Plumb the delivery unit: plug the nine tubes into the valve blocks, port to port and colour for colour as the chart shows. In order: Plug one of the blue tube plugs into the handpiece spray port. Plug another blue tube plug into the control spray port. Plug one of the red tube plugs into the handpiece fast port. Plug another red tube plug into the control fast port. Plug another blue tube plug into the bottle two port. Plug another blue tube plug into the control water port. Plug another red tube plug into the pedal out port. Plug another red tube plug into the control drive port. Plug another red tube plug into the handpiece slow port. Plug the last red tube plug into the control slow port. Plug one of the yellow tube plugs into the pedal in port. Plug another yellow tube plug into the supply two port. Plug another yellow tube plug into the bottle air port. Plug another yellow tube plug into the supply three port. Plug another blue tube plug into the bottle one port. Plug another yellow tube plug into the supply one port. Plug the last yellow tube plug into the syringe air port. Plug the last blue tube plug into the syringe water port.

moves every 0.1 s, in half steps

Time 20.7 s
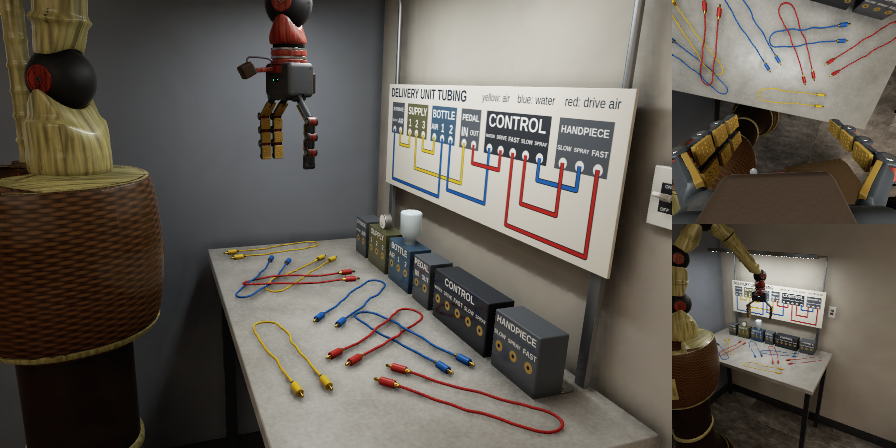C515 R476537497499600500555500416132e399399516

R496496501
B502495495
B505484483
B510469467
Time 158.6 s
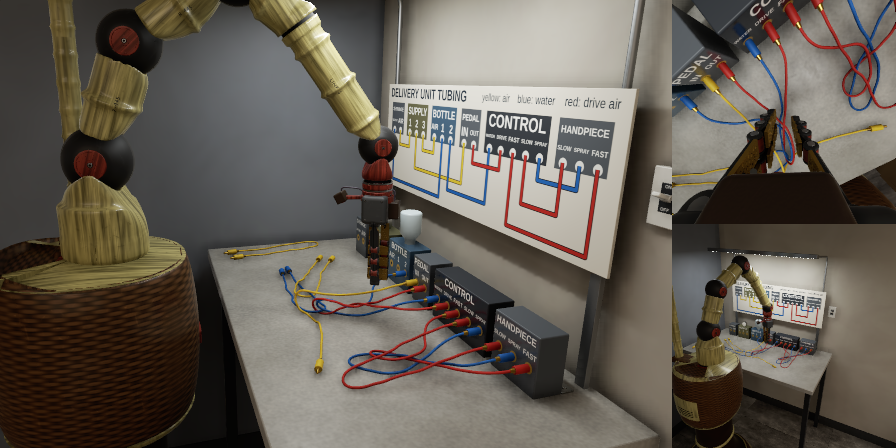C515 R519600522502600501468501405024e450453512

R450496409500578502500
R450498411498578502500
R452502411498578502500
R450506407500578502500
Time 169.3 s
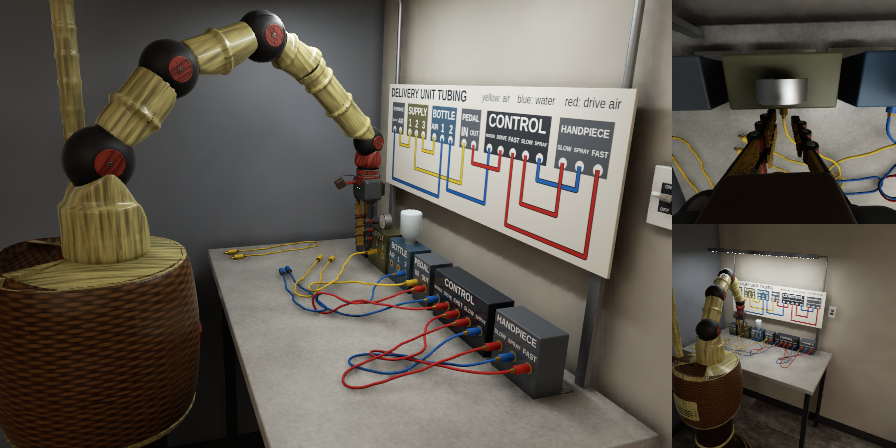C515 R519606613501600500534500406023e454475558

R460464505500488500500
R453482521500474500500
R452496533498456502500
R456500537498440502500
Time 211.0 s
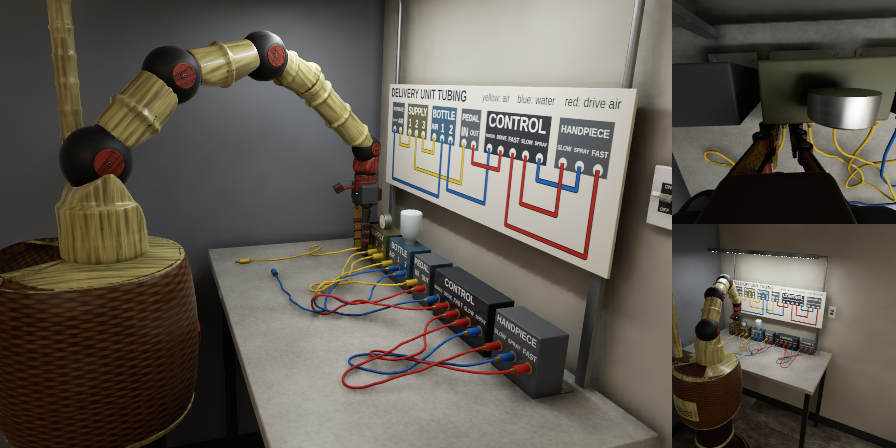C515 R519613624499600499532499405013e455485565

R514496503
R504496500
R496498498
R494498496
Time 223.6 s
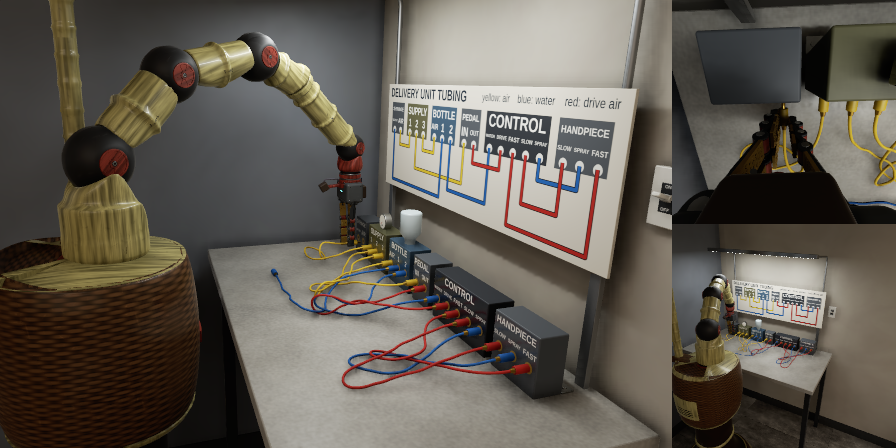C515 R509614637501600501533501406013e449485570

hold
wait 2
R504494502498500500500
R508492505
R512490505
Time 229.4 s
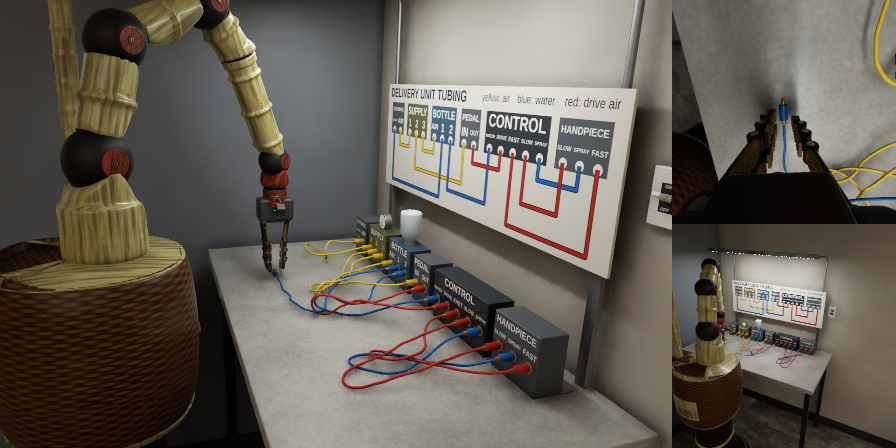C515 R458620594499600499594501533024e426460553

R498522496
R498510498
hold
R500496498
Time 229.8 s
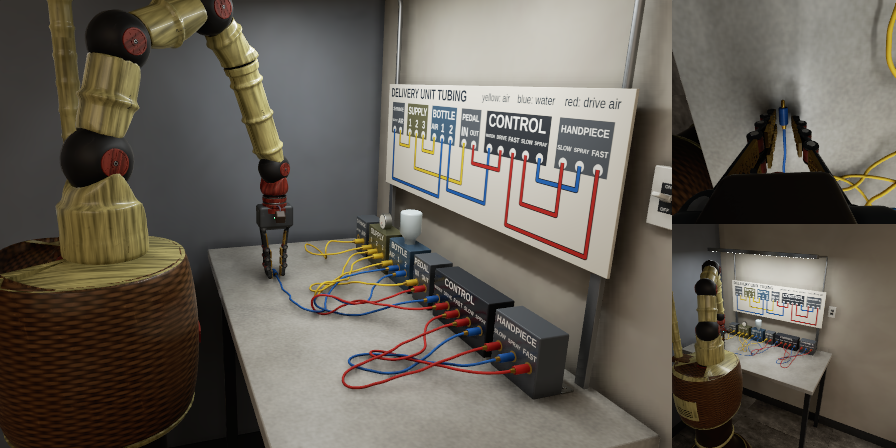C515 R458623594500600499594500533024e427462554

R500496496502500500476
hold
R498496498500500500500
hold
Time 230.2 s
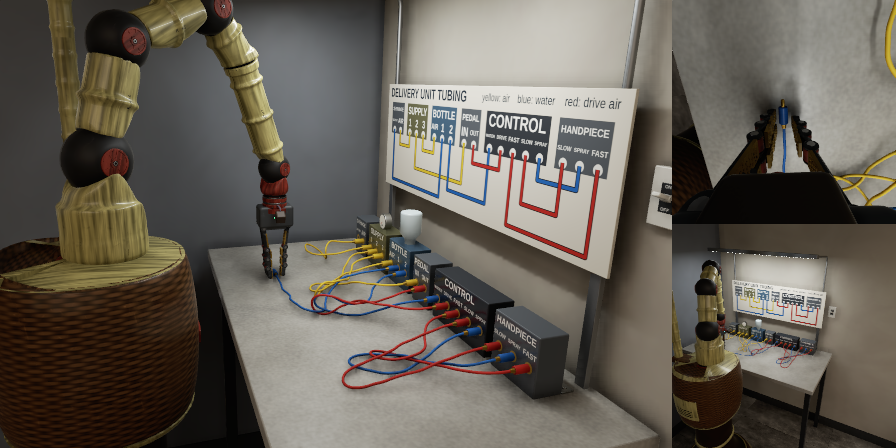C515 R458623594500600500594500533024e427462554

hold
hold
hold
hold
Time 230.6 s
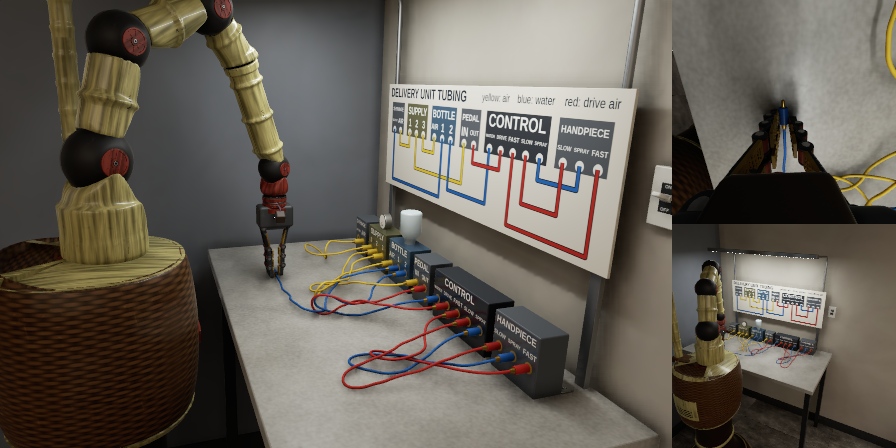C515 R458623594500600500594500533013e427462554

hold
hold
hold
hold
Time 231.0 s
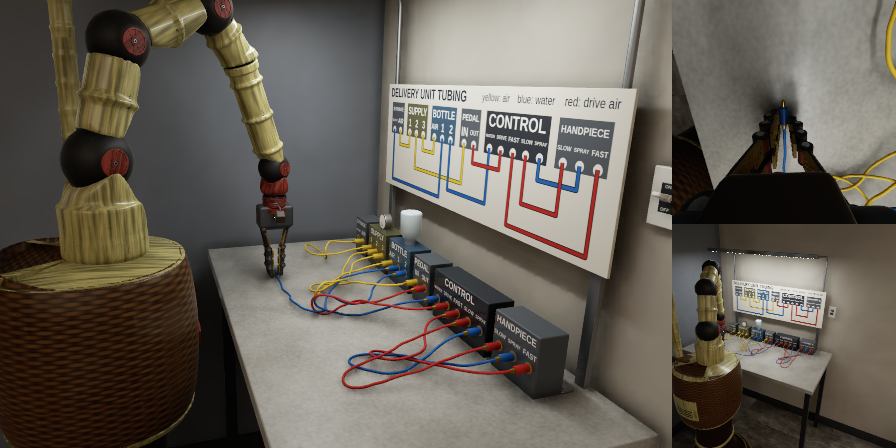C515 R458623594500600500594500533013e427462554

R500476496
R500452496500502500500
R500428498500510500500
R502416502500520500500
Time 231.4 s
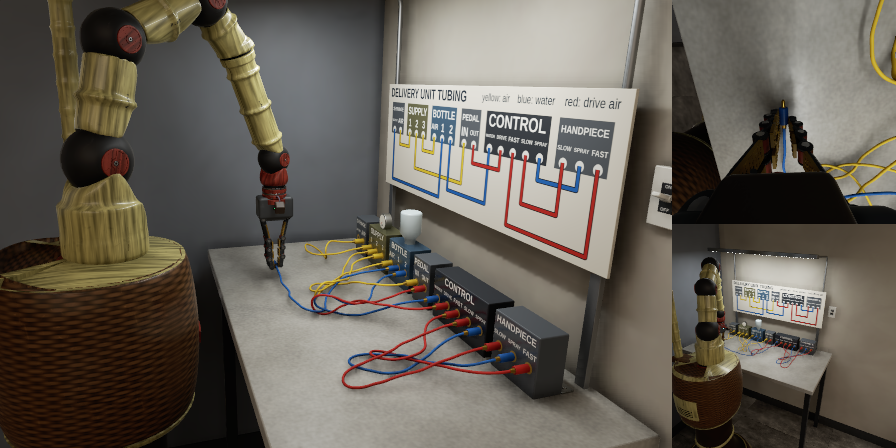C515 R458615594500600500595500530013e424457550

R513418519500534500500
R529432538500544500500
R544458557498550502500
R553478567500554502500
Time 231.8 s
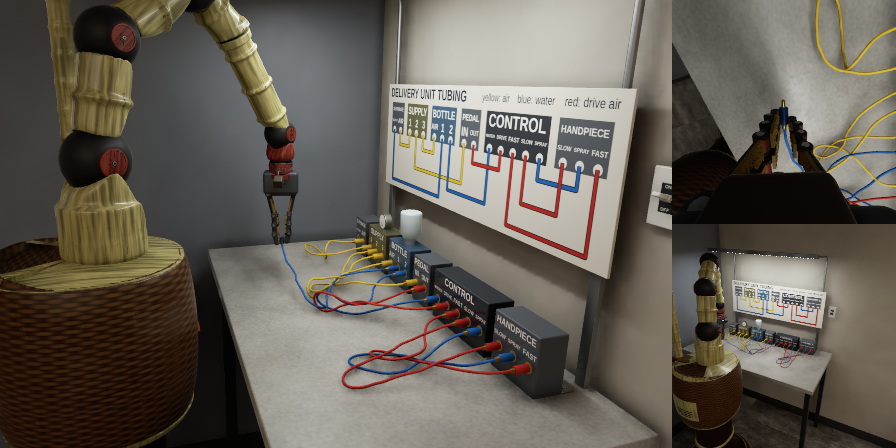C515 R463601602500600500600500501013e422452548

R555490568500558500500
R553490569502562498500
R551492567502562498500
R551492567502562500500
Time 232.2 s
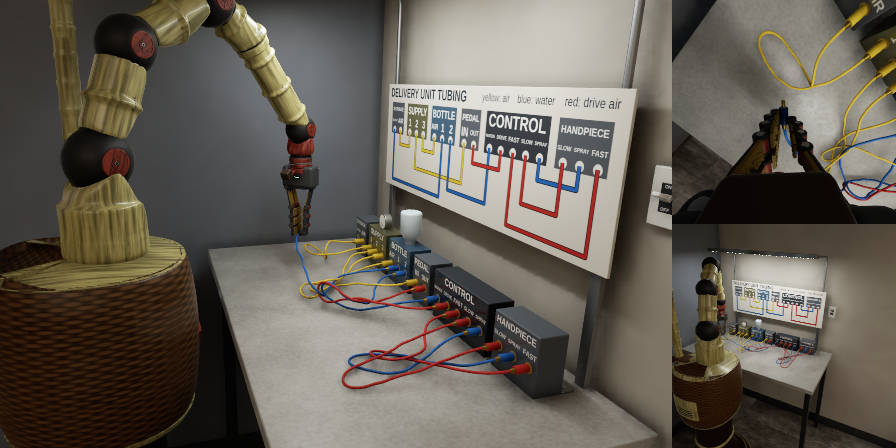C515 R475600617500600499591500458013e428459556

R551492567502560500500
R550492563502558498500
R548492559502552498500
R546494557502548498500
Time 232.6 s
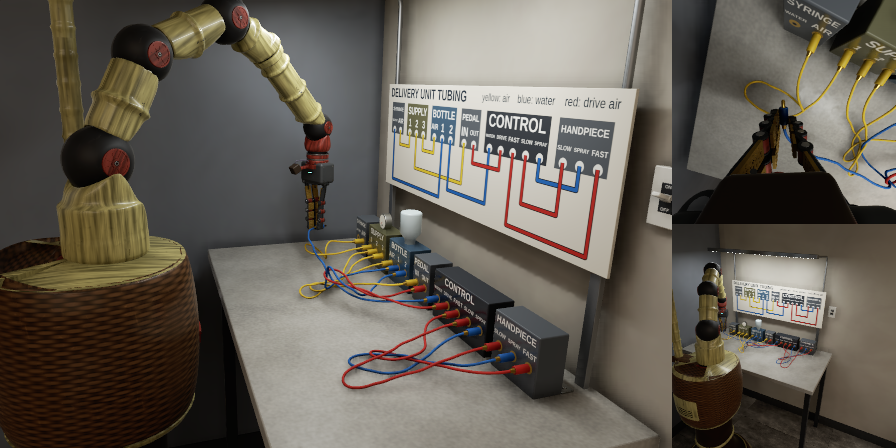C515 R486600631500600499565499424013e434467564

R544500555502542498500
R544506551502538498500
R541516541502532500500
R538524529502526500500
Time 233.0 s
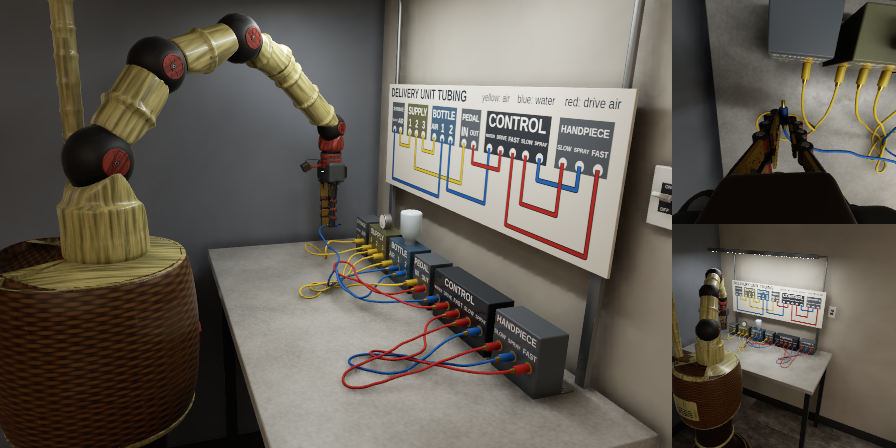C515 R496602642500600499541499409013e440477571

R531530518502518498500
R525532510502510498500
R521530507
R518526505502502500500
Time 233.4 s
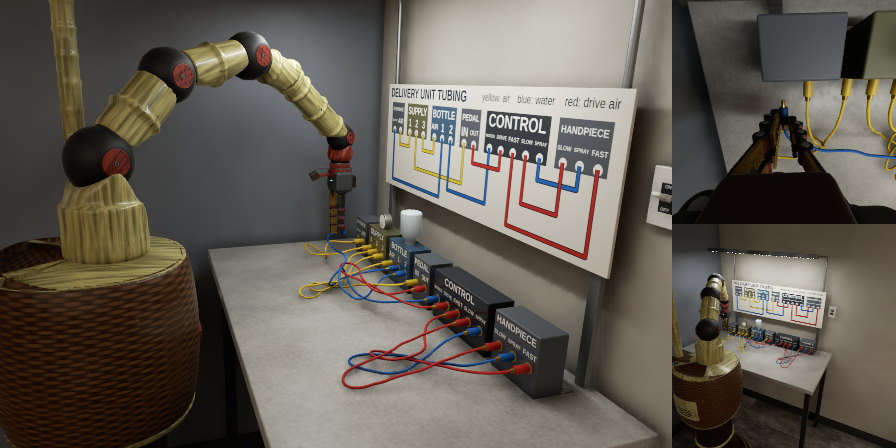C515 R502609646500600499533499406013e445486575

R516520503
R514514503
R508504501502500498500
R502498498
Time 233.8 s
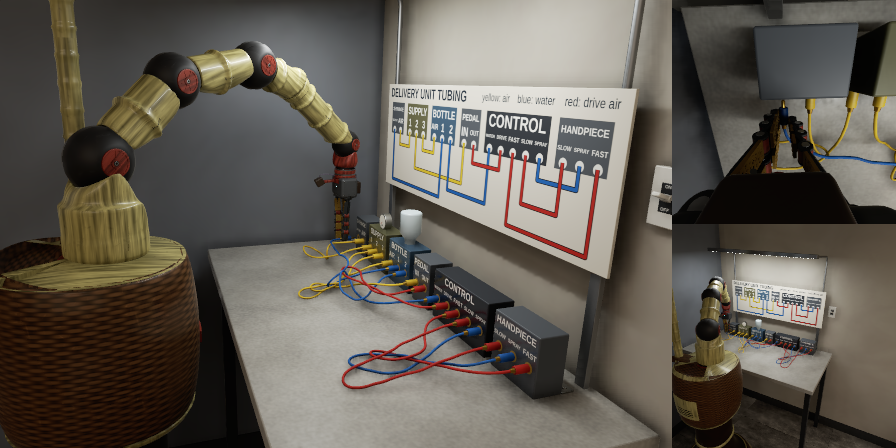C515 R505613647500600500533500405013e447490576

hold
hold
hold
hold
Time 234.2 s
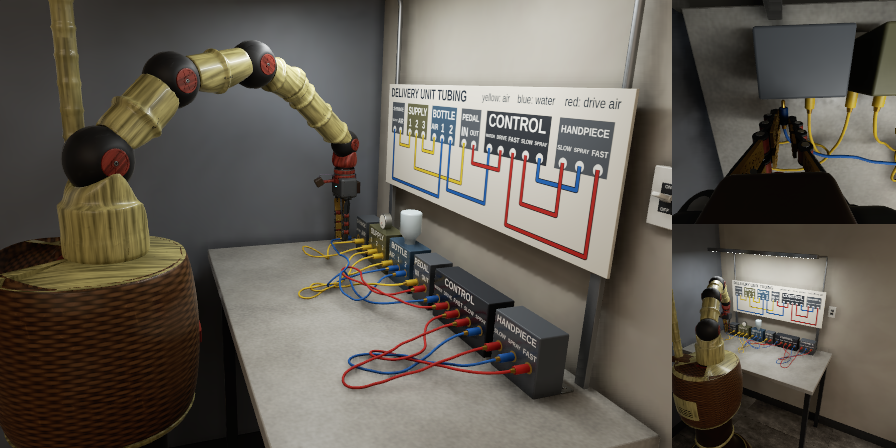C515 R505613647500600500533500405013e447489576

hold
hold
R506496502
R514496505
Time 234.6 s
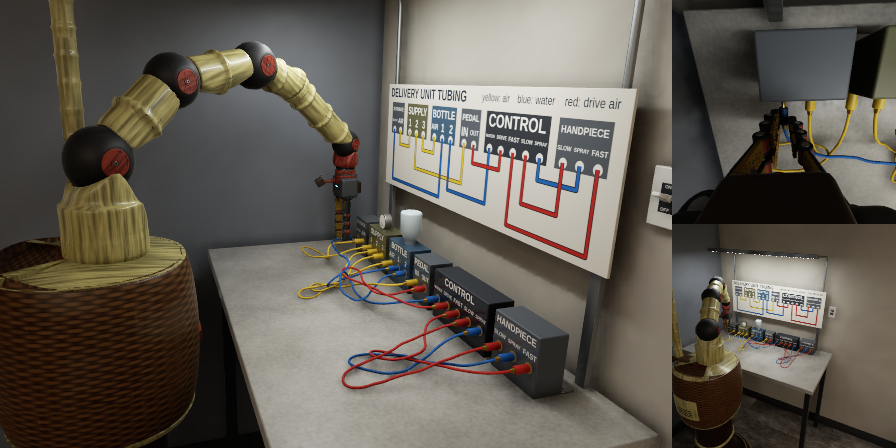C515 R506613647500600500533500405013e447490576

R518494505
R516494503
R516492503
R516494505
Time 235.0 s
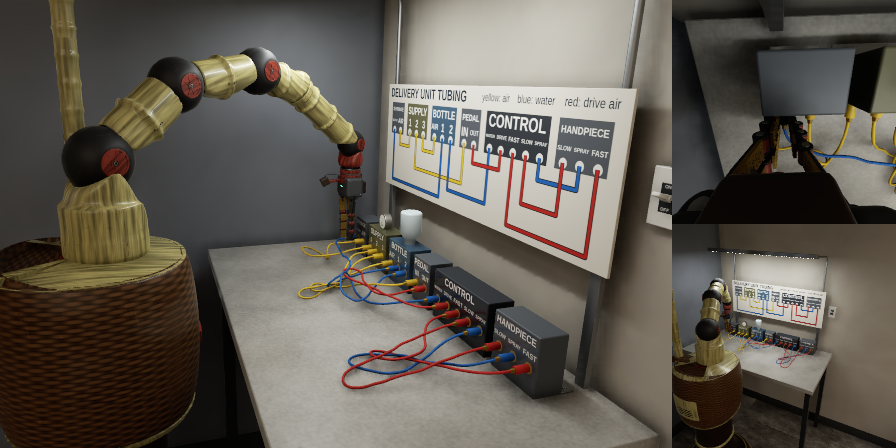C515 R509613648499600499533500405013e449493577

R522494506
R524494506
R524494506
R514494503
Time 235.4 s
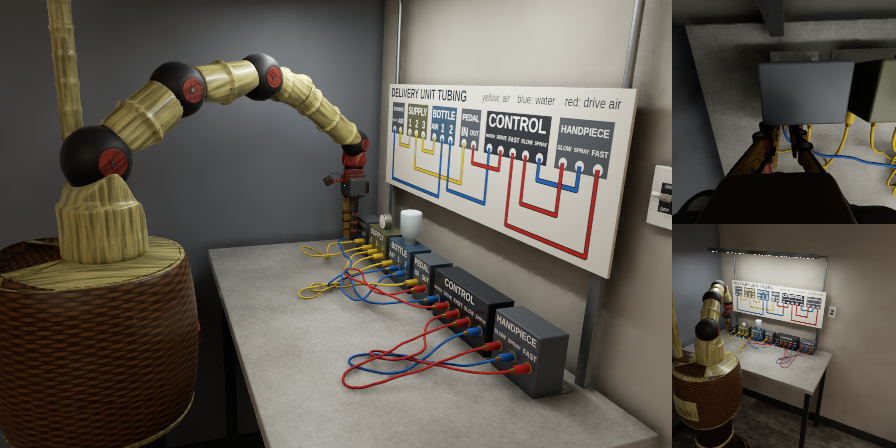C515 R511613649498600499533500406013e451497578

R504494500
R496496498
R494496496
hold
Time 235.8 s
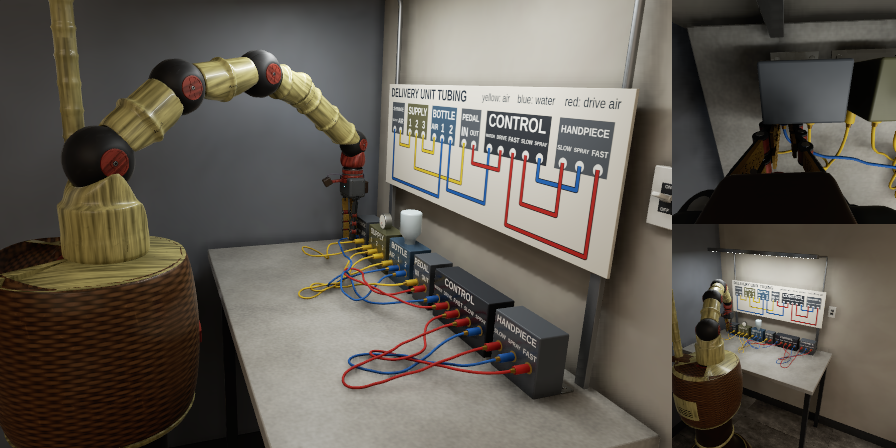C515 R511613649500600500533500406013e450495577

hold
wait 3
R496494496500500500511
hold
hold
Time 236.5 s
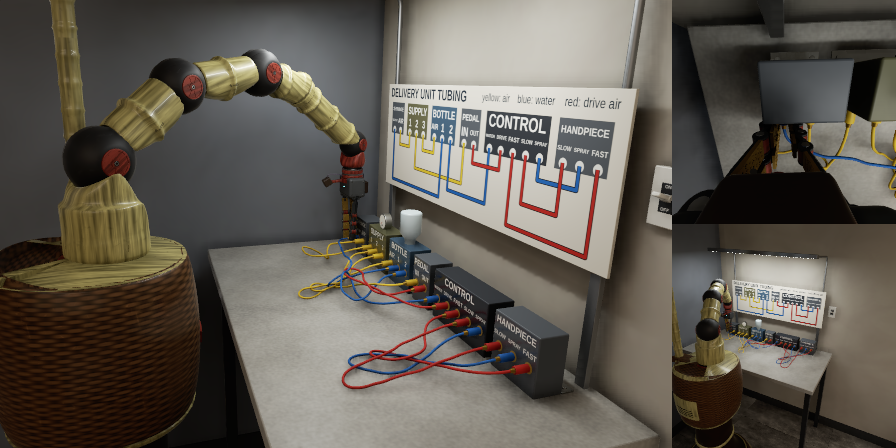C515 R511613649500600500533500406013e450494577

hold
hold
hold
hold
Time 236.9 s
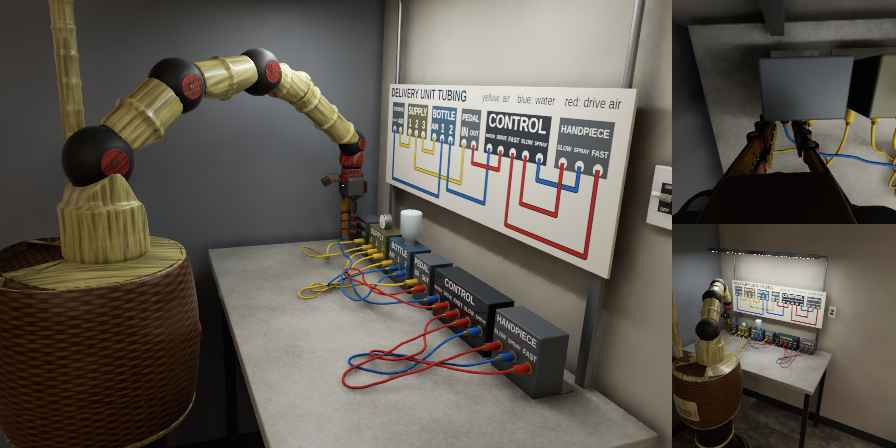C515 R510613649500600500533500406024e450494577

hold
R498486496
R494464494
R481446489
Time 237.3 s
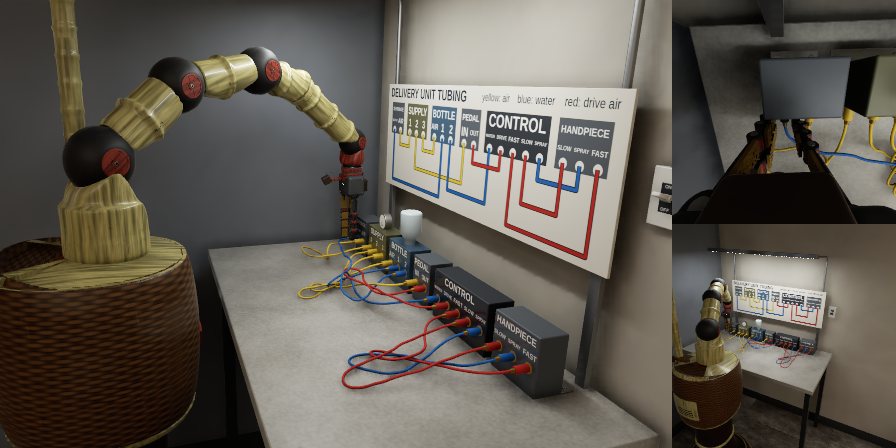C515 R510610649500600500533500406024e449492576

R467438480
R463440458
R473444432500502500500
R486450409
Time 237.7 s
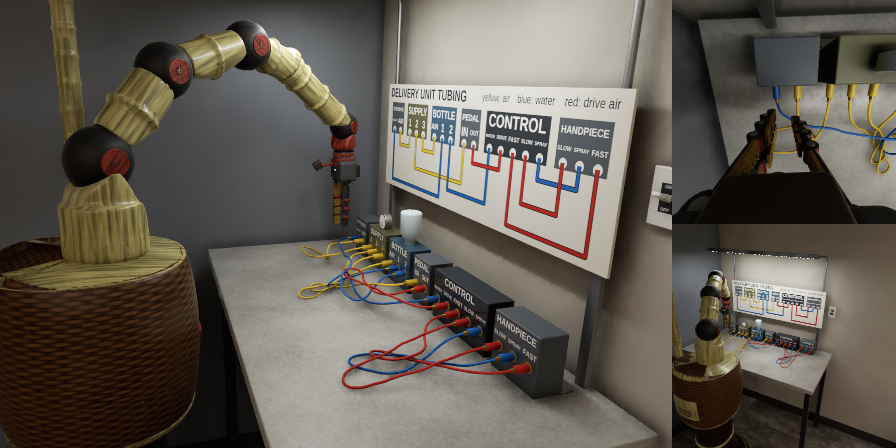C515 R504599641501600501532500405024e444477569

R495452398
R499452396498502502500
R499452396498504502500
R499454396498504500500
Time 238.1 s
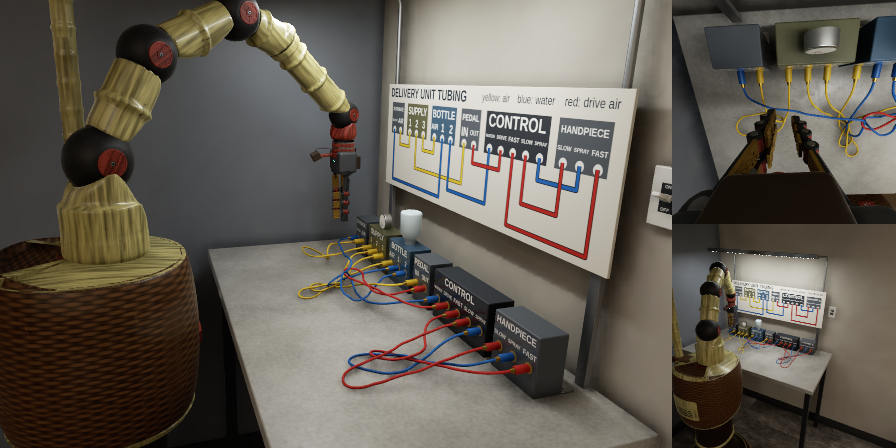C515 R503589619500600501531501405024e440463555

R497456394498504500500
R497458392
R499462392498504500500
R500466390498504500500
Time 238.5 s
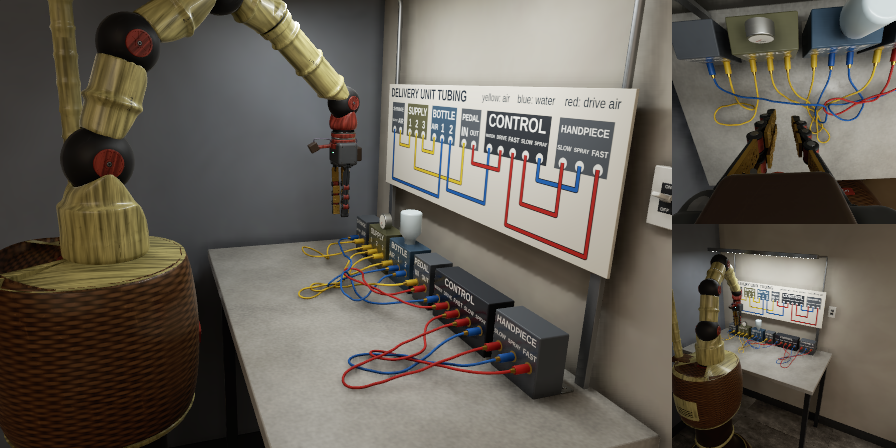C515 R503581597501600501528501404024e435452541

R500470388498506502500
R500472388
R498476388498504500500
R498480388496504500500
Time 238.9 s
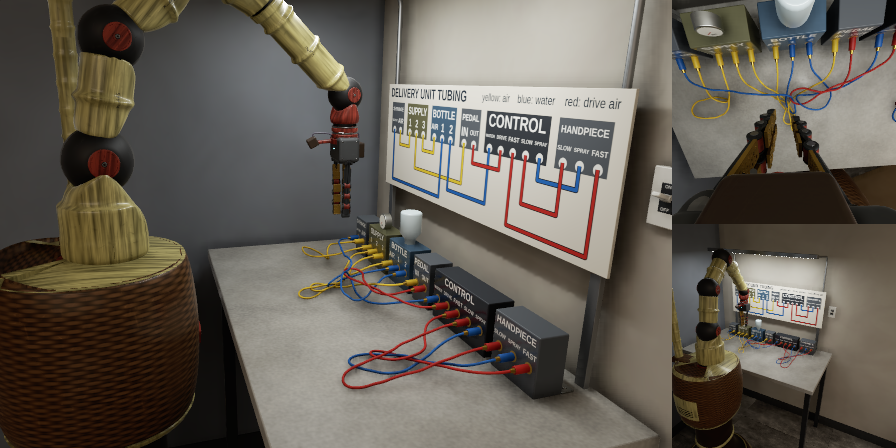C515 R503576574501600502525501403024e430445528

R498482386496506500500
R500486386498506500500
R500488386498506500500
R500488386
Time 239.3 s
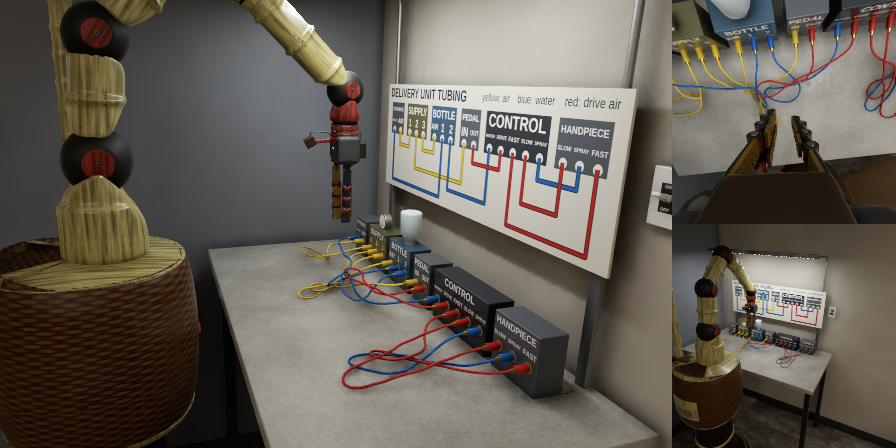C515 R503573551501600501521501402024e425440517

R498490386498504500500
R498490386498506500500
R498490386498506500500
R500490384498506500500
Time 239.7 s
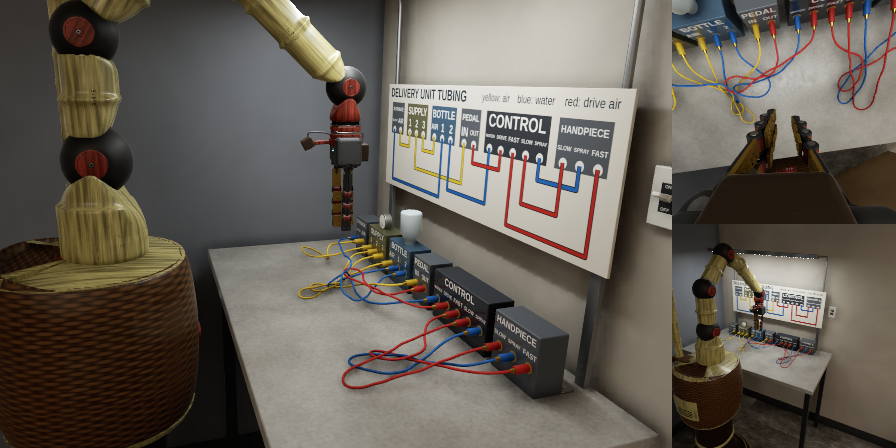C515 R503571527501600501518501402024e421438508

R500492384496506500500
R498492386
R498490386498504500500
R498490386498506500500
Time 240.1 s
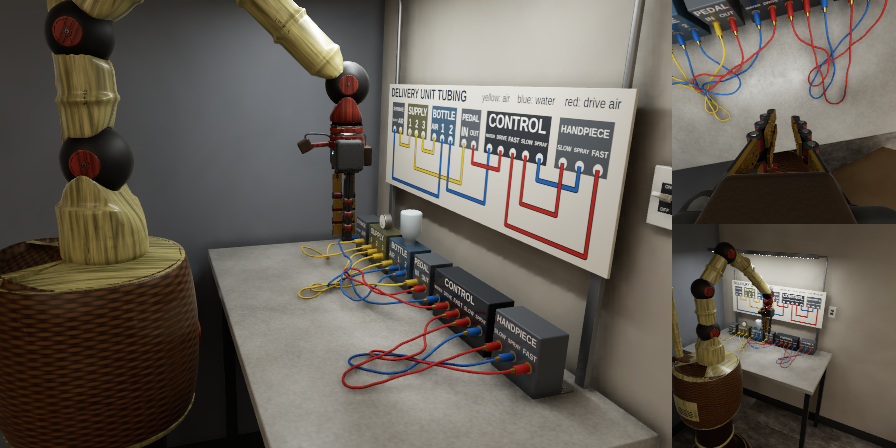C515 R503570504501600501514501401024e419437501

R498490386498506500500
R498490386496506500500
R498490386
R498492386496504500500
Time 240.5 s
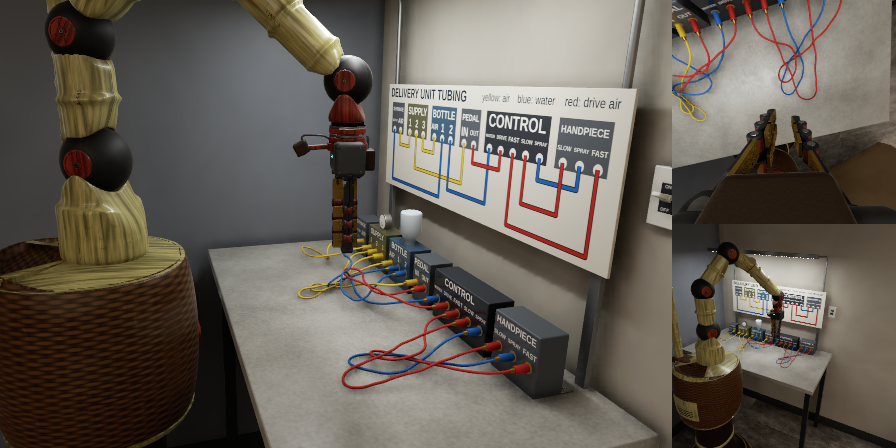C515 R503569480500600501511501401024e419437494

R498490386498504500500
R498490388498506500500
R498490388
R498490388496504500500
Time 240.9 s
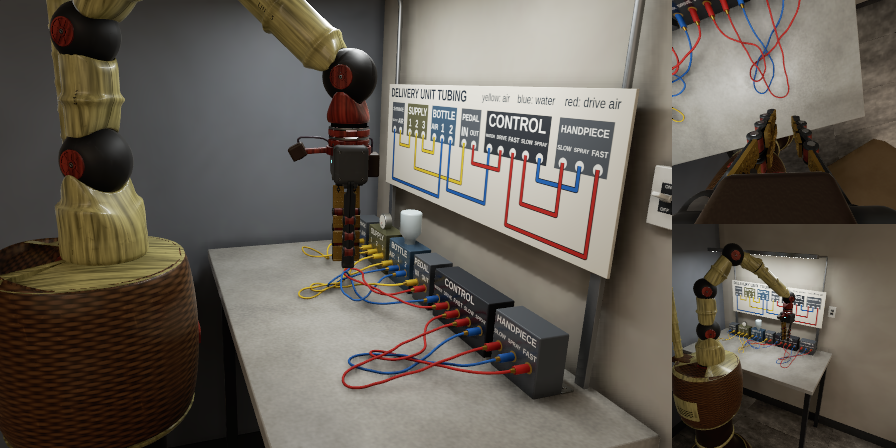C515 R503567456500600501507501400024e421438486

R498490386496504500500
R498490388498504500500
R496490388498504500500
R496490390
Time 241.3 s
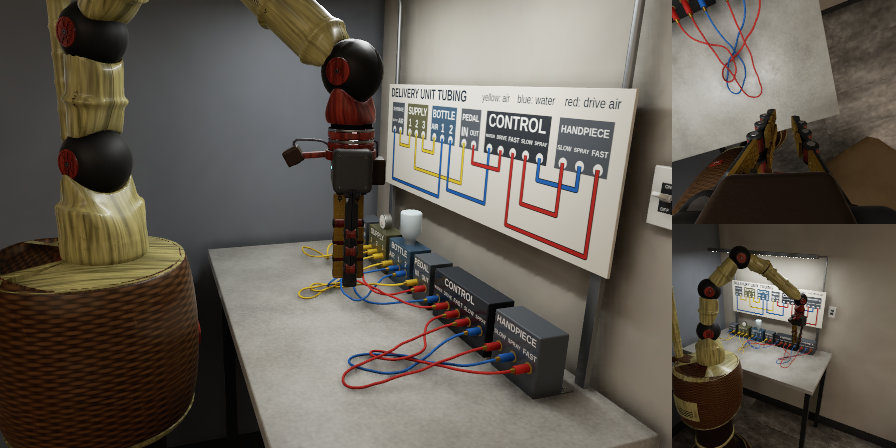C515 R503566433500600501504501400024e425441477

R497490394496502500500
R498492408
R497492428498502500500
R497494454
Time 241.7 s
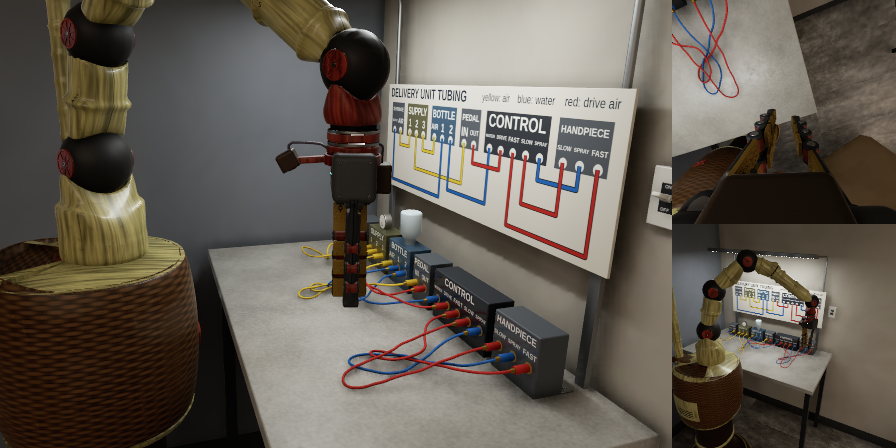C515 R503565413500600501503501400024e428444468

R497494480
R498496496
hold
hold
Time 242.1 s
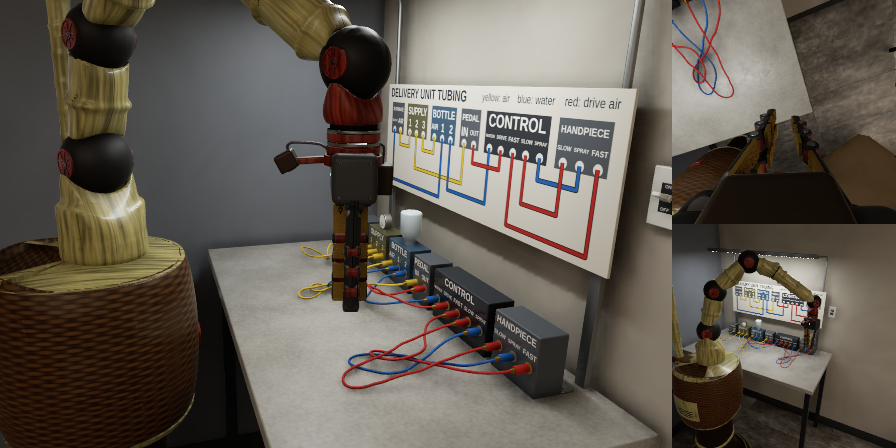C515 R502564411500600500503500400024e429445466

hold
hold
R498496504
R496496504
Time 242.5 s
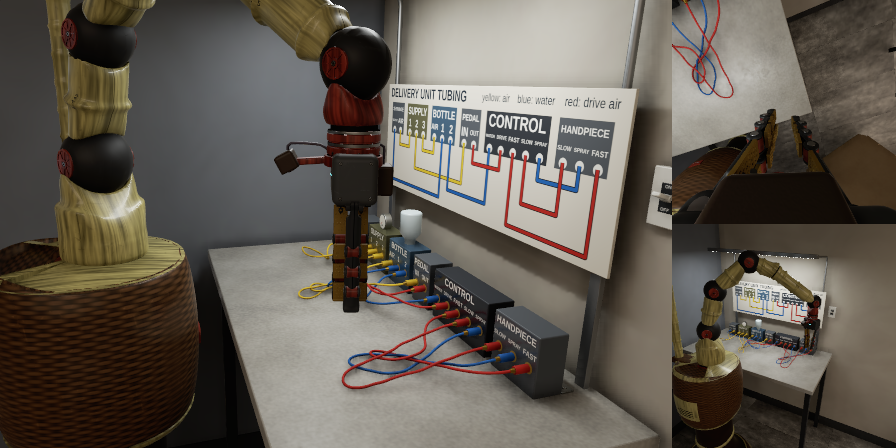C515 R503565411500600500503500400024e429445467

hold
hold
hold
hold
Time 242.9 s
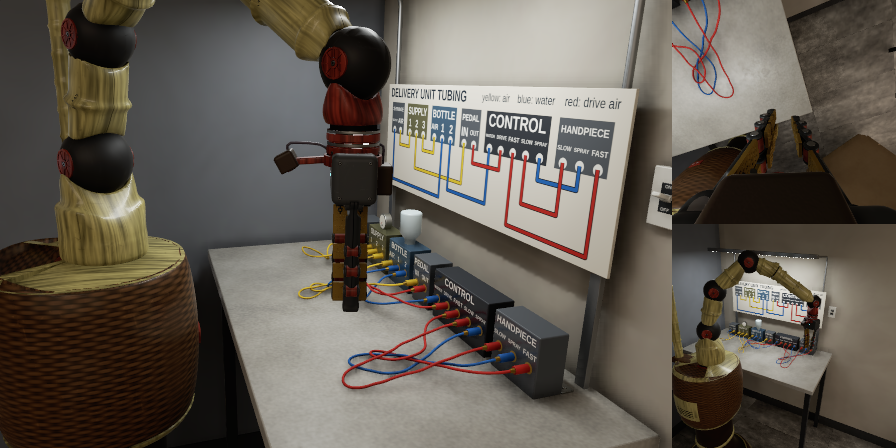C515 R502565411500600500503500400024e429445467

hold
hold
hold
hold
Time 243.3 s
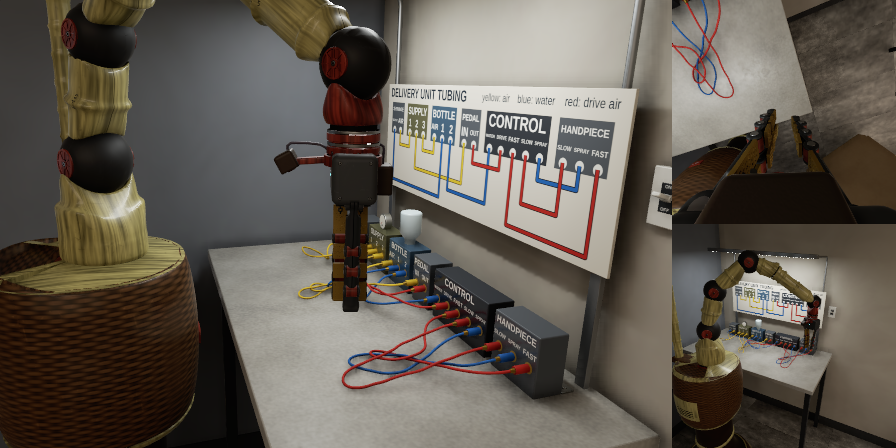C515 R502565411500600500503500400024e429445467

done
